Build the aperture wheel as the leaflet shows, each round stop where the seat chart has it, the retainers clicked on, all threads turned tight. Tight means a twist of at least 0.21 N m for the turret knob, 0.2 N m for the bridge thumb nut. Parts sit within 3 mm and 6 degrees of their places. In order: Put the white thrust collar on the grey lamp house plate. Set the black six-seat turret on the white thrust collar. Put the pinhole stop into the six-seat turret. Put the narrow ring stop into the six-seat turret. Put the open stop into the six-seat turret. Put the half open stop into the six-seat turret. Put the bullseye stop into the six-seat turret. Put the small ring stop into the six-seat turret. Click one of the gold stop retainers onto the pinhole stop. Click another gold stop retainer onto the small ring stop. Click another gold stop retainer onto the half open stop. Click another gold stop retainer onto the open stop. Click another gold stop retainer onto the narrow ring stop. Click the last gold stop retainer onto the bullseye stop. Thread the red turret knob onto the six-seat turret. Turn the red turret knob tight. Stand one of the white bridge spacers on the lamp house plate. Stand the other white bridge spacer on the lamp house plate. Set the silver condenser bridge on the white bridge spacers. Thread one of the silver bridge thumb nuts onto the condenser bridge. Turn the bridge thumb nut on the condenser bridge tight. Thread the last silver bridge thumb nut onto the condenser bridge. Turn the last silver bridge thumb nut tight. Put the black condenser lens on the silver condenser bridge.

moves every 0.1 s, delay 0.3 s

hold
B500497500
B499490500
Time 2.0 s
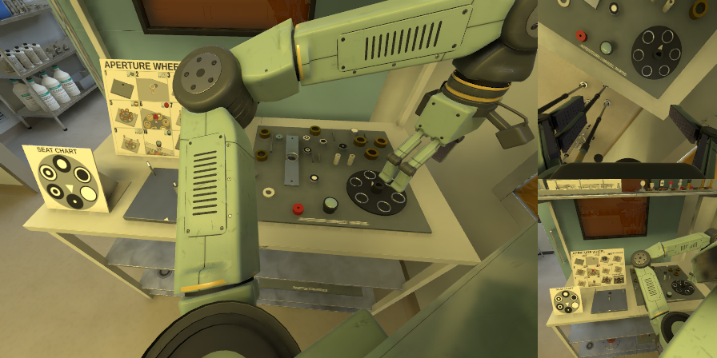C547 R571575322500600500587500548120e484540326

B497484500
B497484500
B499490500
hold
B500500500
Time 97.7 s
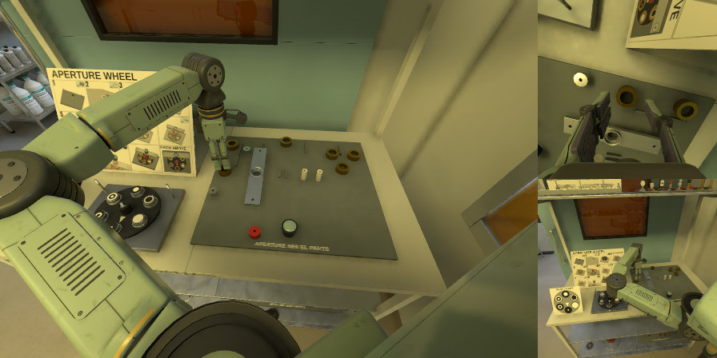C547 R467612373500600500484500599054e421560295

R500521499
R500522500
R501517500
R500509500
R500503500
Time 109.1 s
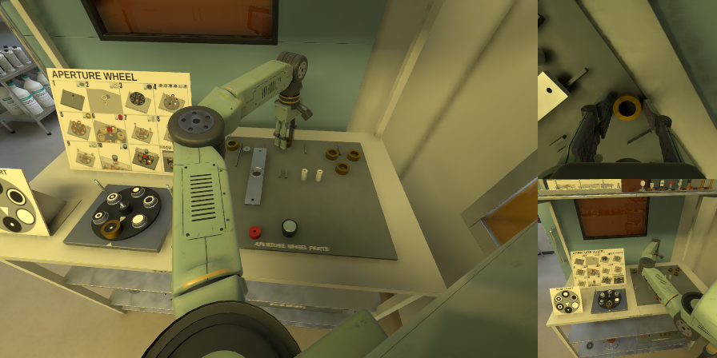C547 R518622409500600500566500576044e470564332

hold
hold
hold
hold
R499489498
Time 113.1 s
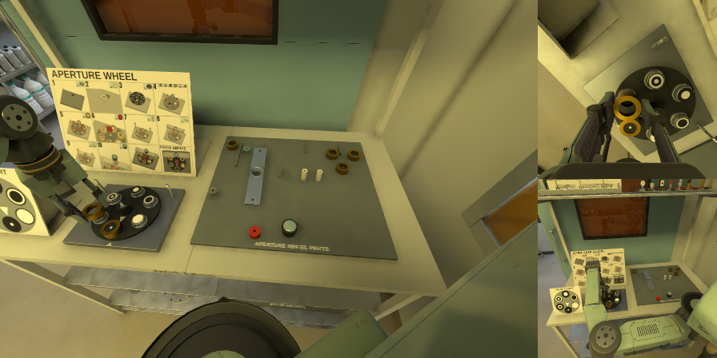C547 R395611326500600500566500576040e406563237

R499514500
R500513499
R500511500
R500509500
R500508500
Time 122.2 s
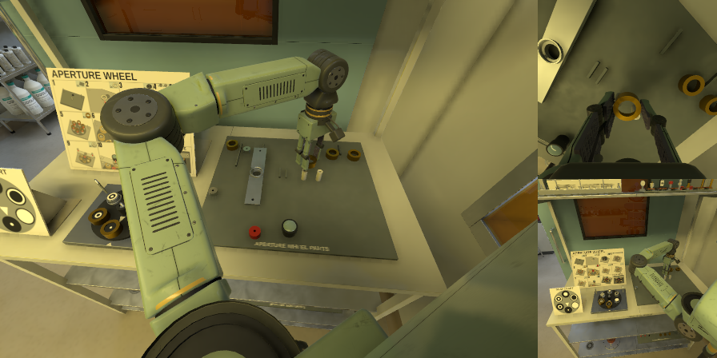C547 R526609369500600501583499555040e450552320

R448497491e467498470
R446497491500501501500
R447496490500501501500
R448496490
R448497491499501500500
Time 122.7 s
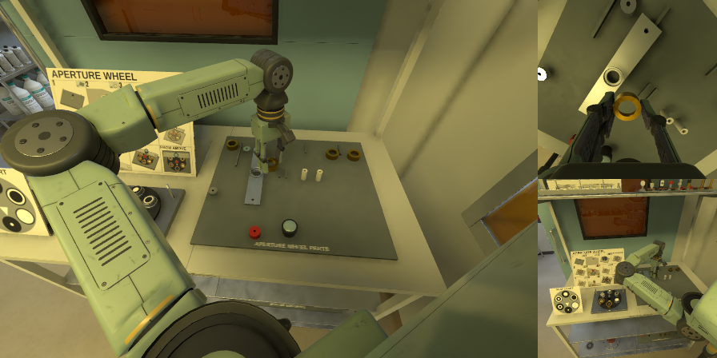C547 R498608363500600501584499554040e430552303

R448497491
R448496491500501501500
R447496491500501501500
R447497490
R447497490500501500500
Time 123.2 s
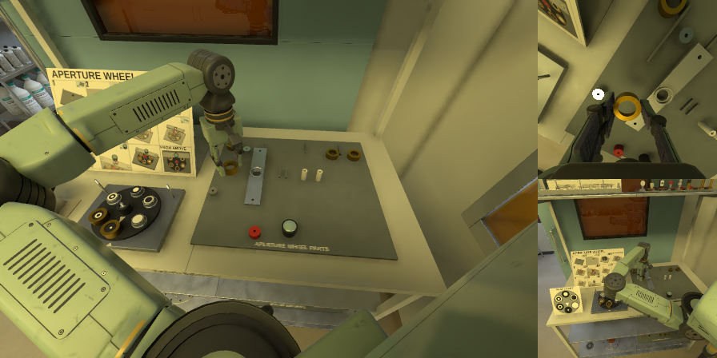C547 R469606358500600500585500552040e417555285

R448496491
R447496491500501501500
R448497491499501501500
R447497491
R448498490500501501500
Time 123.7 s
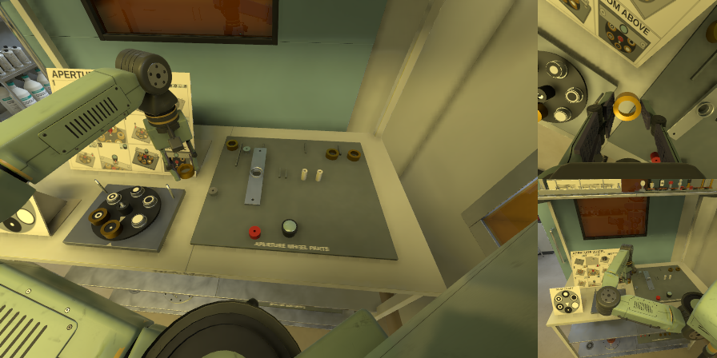C547 R441604353501600500586499551040e410558269

R450500490
R460508493500501501500
R472516495
R484519498
R494516499
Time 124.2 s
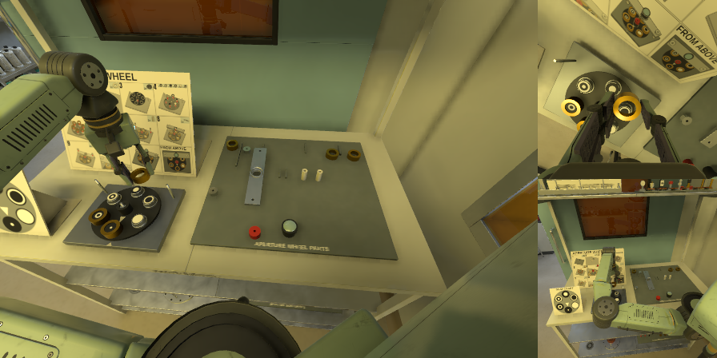C547 R414604348500600500587500549040e407560259

R499509500
hold
hold
hold
R500506500
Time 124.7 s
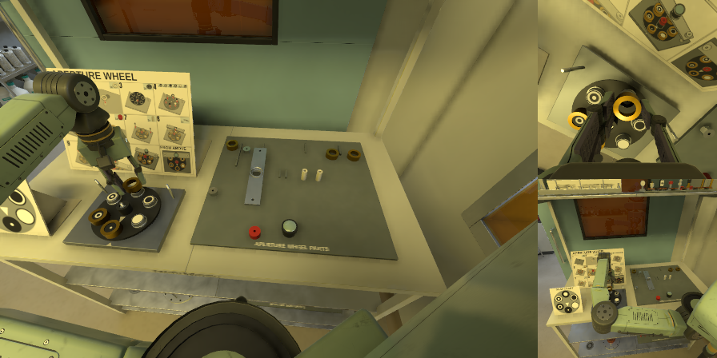C547 R410611347499600500587501549040e406564258

R500512500
R500514500500500499500
R500512500
R500510500
R500509500
R500508500
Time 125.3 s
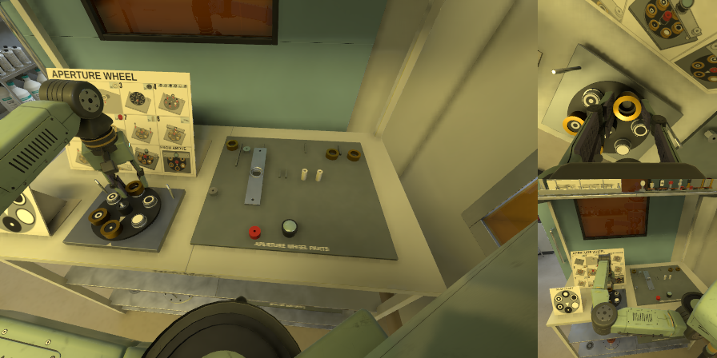C547 R410616347500600500587500549040e406567258

R500510500
R500510501
R500509500
R500504500
R500500500
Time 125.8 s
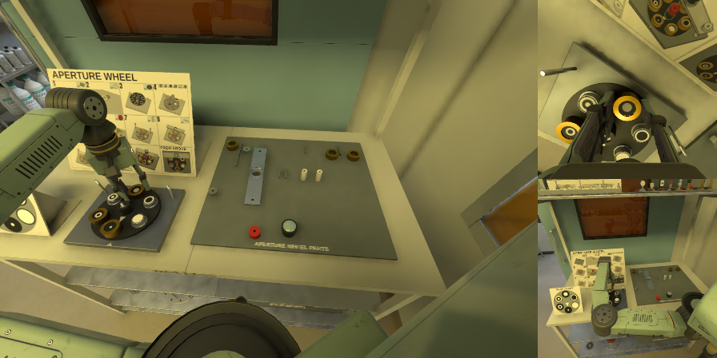C547 R410618347500600500587500549041e406568258

R500497500
R500495500
R500495500
hold
hold
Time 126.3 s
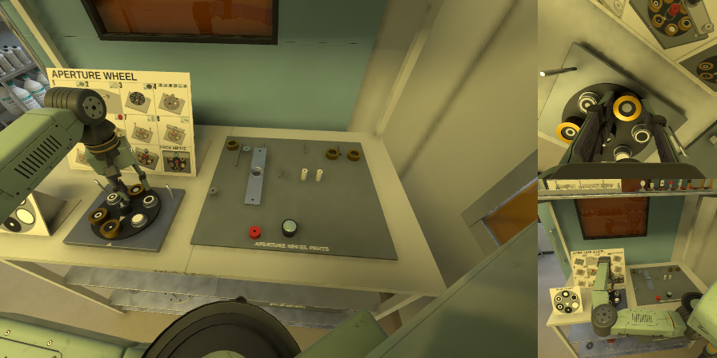C547 R410617347500600500587500549041e406567257

R500500500
R500501500500501501510
R500501500500501501509
R500501500500500500500
hold
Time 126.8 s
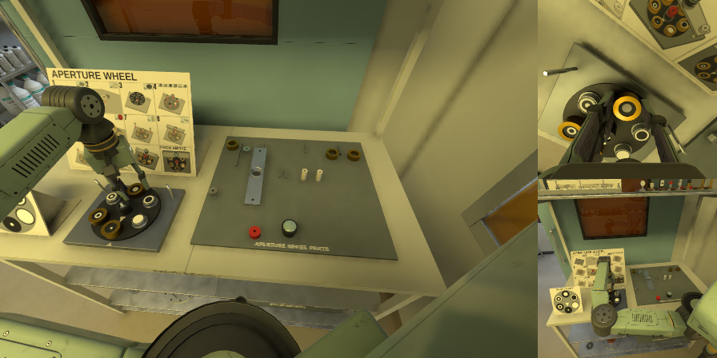C547 R410617347500600500587500549040e406567257

R501499500
R500490500
R501479501
R505468502
R511463503500500500504
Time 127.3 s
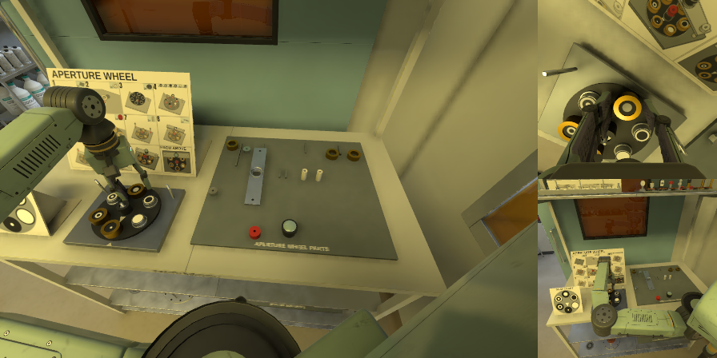C547 R410617347500600500587500549050e406566257

R524470508
R537481513500498500500
R547492515499495500500
R551498516499492500500
R552500517500489500500
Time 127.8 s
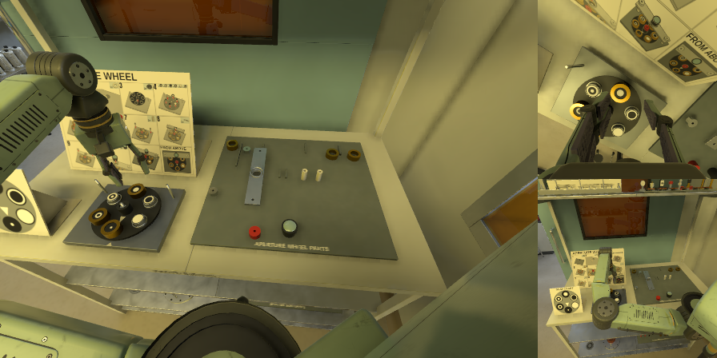C547 R417601350500600501587500549054e408558263

R552500518500487500500
R552501520500487499500
R549502522500488499500
R546505528501488500500
R541507535501487500500
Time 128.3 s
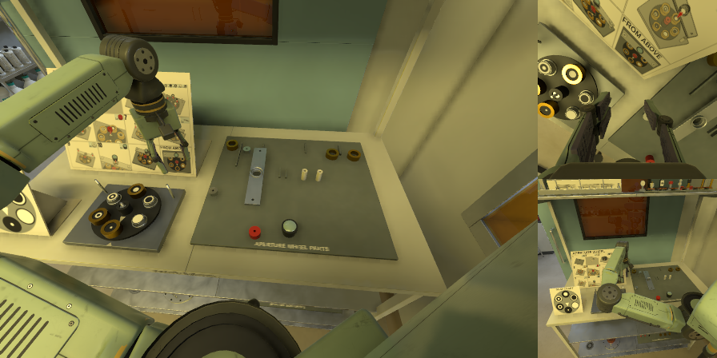C547 R445600359499600500576501565054e414553278

R532510541500487499500
R525513546500487499500
R515515549501488500500
R508516550501488500500
R502515545501488500500
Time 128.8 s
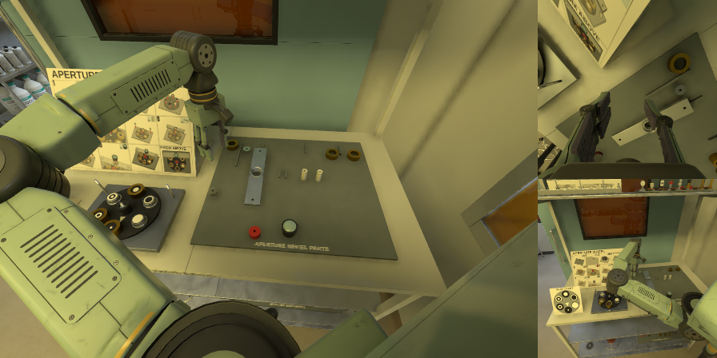C547 R467603378500600499559501581054e427553301

R499513538501488500500
R497509528502491501500
R498507518502494501500
R498504509501497500500
hold
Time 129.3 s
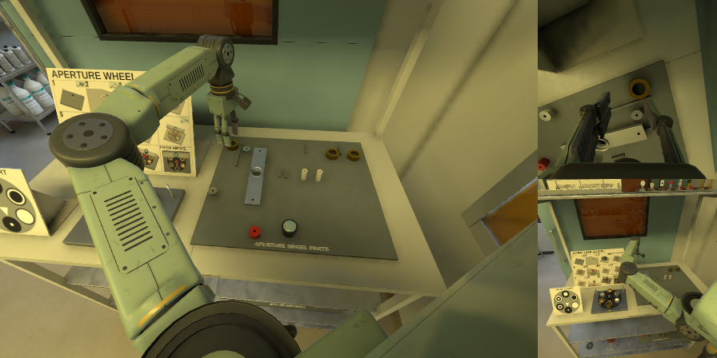C547 R470611401501600499539501592054e442559317

hold
hold
R499509500
R499519500
R499523500
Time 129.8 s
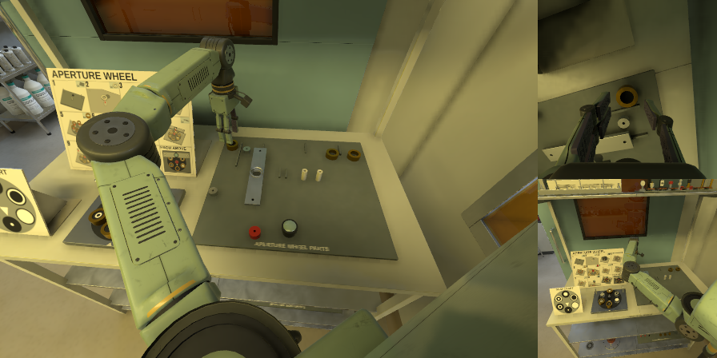C547 R469612404500600500536500593054e444560318

R500519500
R500512500
R500506500
hold
hold
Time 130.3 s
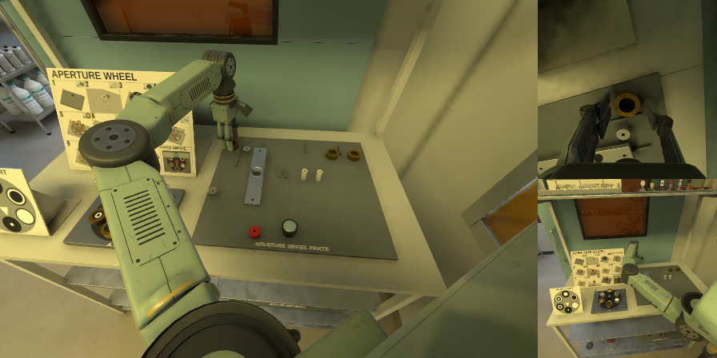C547 R469621404500600500536500593054e442564318

R500500500500500500477
hold
hold
hold
hold
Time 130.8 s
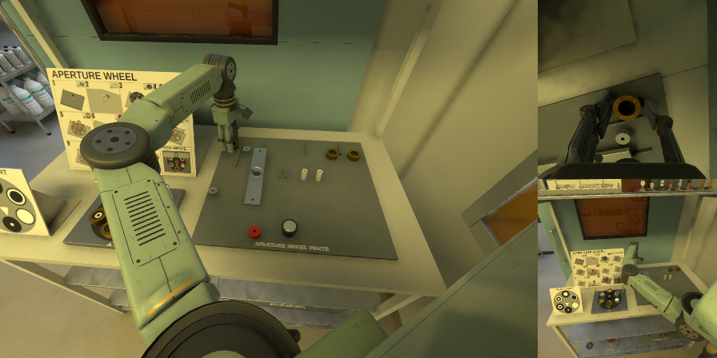C547 R469622404500600500536500593051e442564318

hold
hold
hold
hold
hold
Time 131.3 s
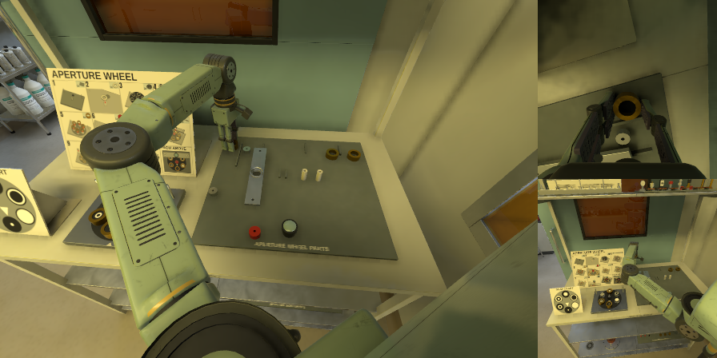C547 R469622404500600500536500593041e442564318

R500490498
R499480494
R497473483
R496473470
R493479457500499500500
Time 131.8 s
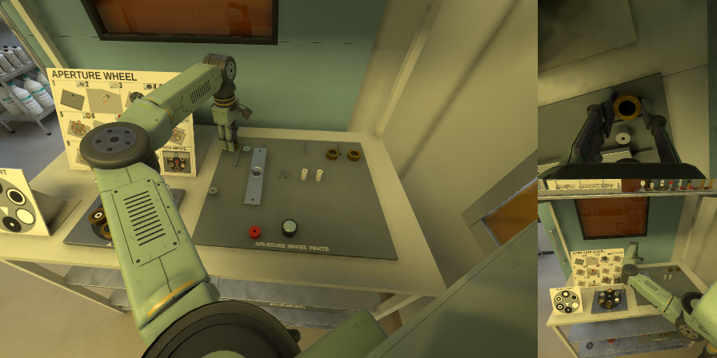C547 R469619404500600500536500593041e442562317

R492487450499498500500
R491492446499497500500
R489493446499496499500
R486494447498496499500e474489455
R481494448498495499500
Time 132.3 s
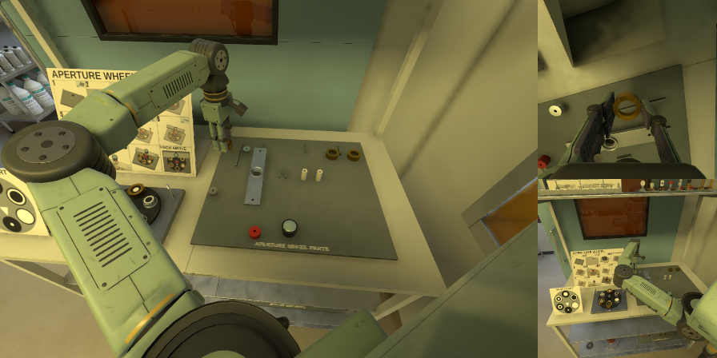C547 R466609384499600501534499594041e426554299

R477495450499495500500
R473496452499496500500
R469497455499496499500
R465497458499495499500
R460498462499495500500
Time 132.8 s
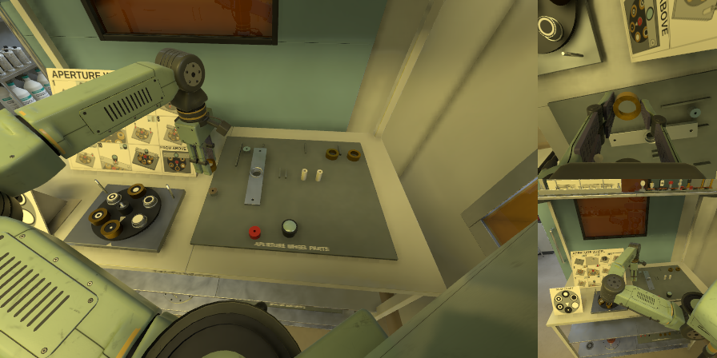C547 R457606356499600501526499597041e413550273

R457500465499495500500
R456501467499495500500
R457501469499496500500
R463505473499496500500
R470510479499495501500
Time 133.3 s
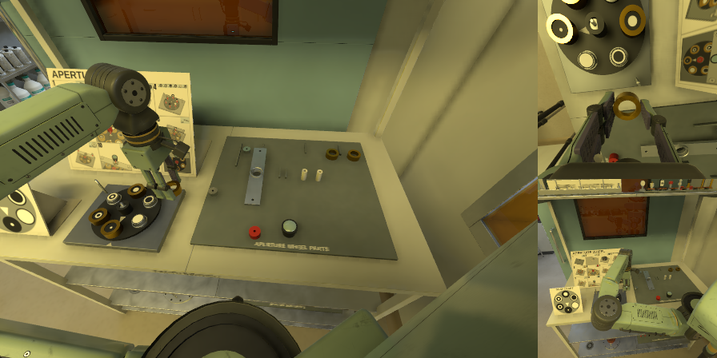C547 R436605335500600501518499598041e408553246

R481513487
R491514494500498500500
R497509498
hold
hold
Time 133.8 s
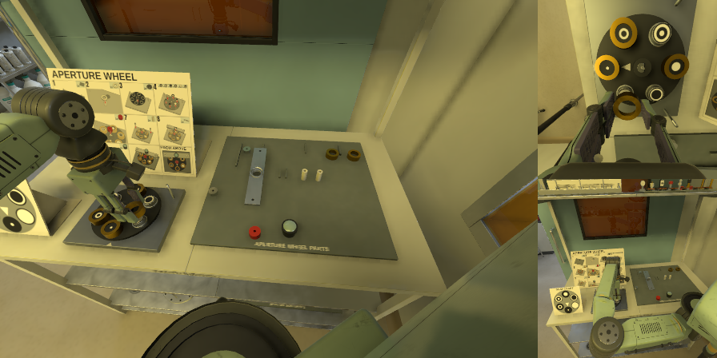C547 R421609323500600500511500599041e408557234

R500506500
R499512500
R500514501
R500512501
R500510500
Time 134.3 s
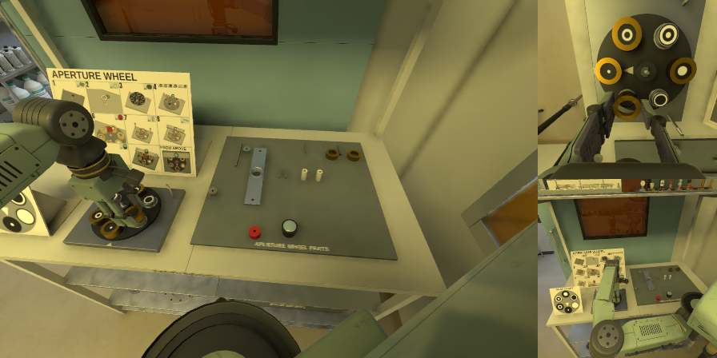C547 R420612323500600500510500599041e407559234

R500509500
R500508500
R500509500
R500509500
R499508500
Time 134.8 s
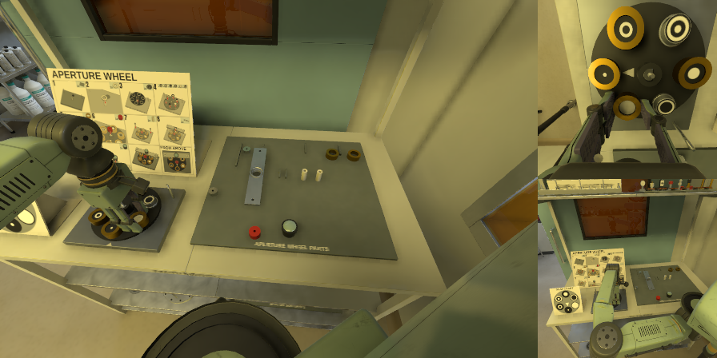C547 R420618324500600500510500599041e407561234

R499503500499500500500
R499499500
R499496500
R499494500
hold
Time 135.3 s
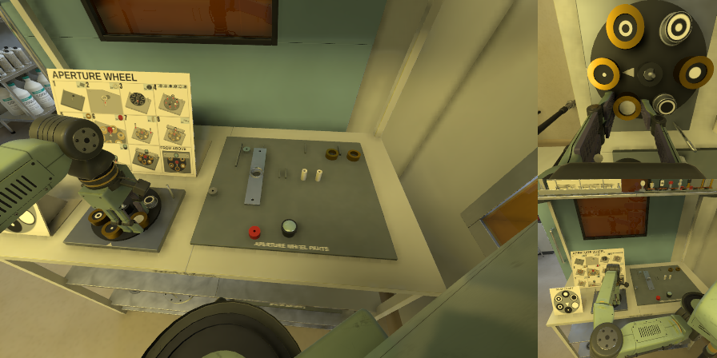C547 R421618323500600500510500599041e407561234

hold
hold
R499499500
R499501500501500501510
R499502500501500501509
hold
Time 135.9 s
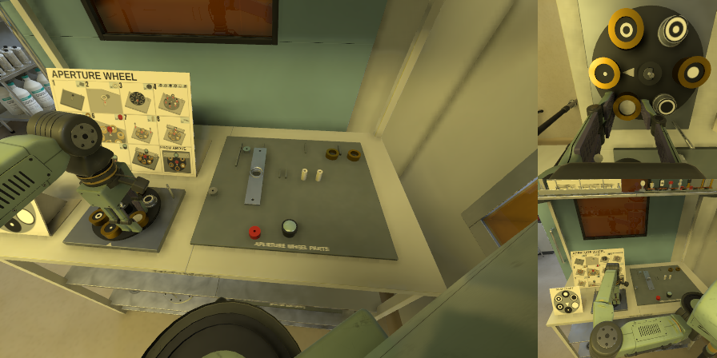C547 R421617323500600499510501599041e407560234

R501500500
R501498500
R500490500
R501479500
R505469502
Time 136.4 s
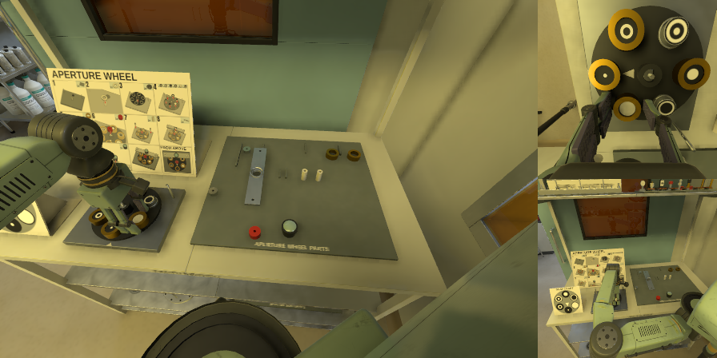C547 R420617323500600500510500599050e407560234

R511464505
R524472511
R536485516500500499504
R545496520500502499500
R550501522500504500500e504489535
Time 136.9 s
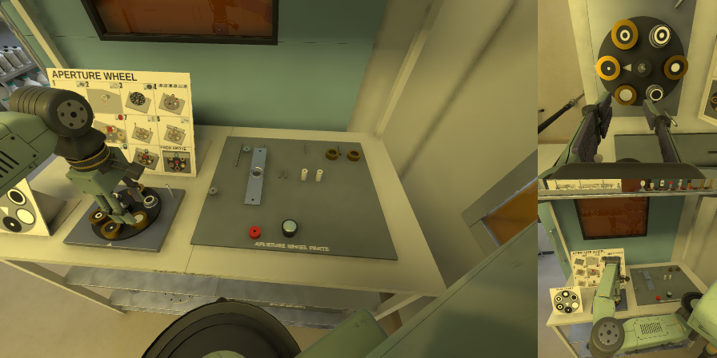C547 R424603325499600500510500599050e409552238

R552504522500506500500
R552505522500507500500
R550505521500508500500
R550504521500508499500
R550504522500508499500e509511549
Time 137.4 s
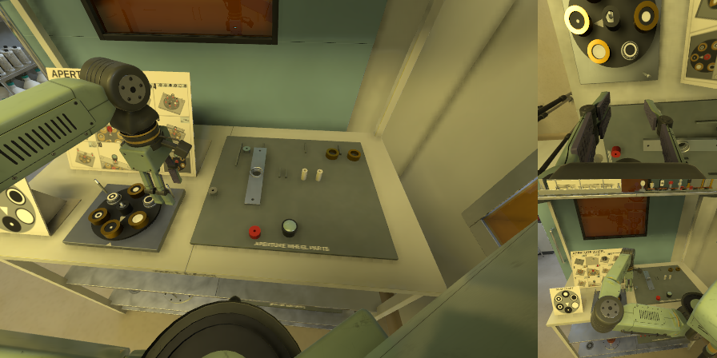C547 R449601336499600500517500599054e411547257

R550504522500509499500e512514551
R551505522501509500500e518506548
R550504522501508500500
R550504522501508499500
R551504522500508499500
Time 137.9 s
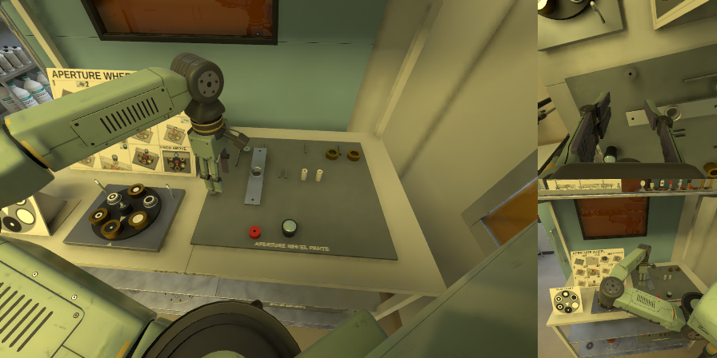C547 R477604348500600499533501595054e418549284

R549504521500508500500
R551504522501509500500
R551504522501509500500
R551504522501509499500
R550504522501508499500
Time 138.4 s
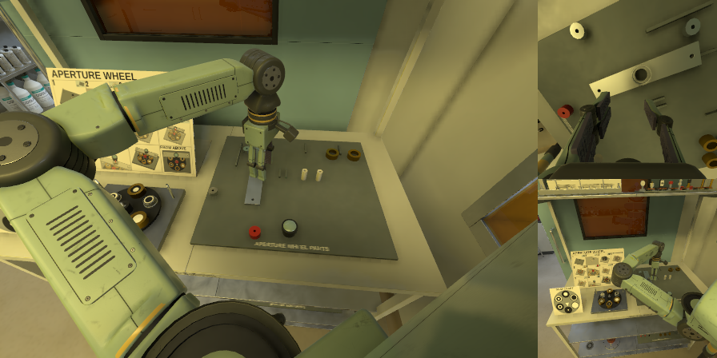C547 R504606360499600499546501589054e435550307

R549504522501508500500
R551504522501508500500
R551505522501508499500
R551505523501509499500
R549504523501509500500
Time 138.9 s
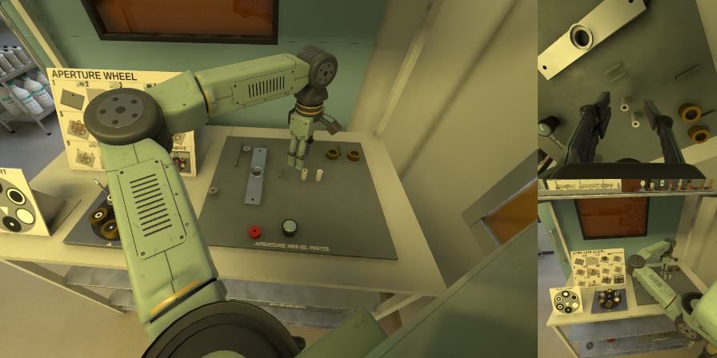C547 R532608372499600499560501580054e459552324

R549504522501508500500
R548504521501508499500
R542504519501507499500e550503504
R536503517501506500500
R527502513501504500500
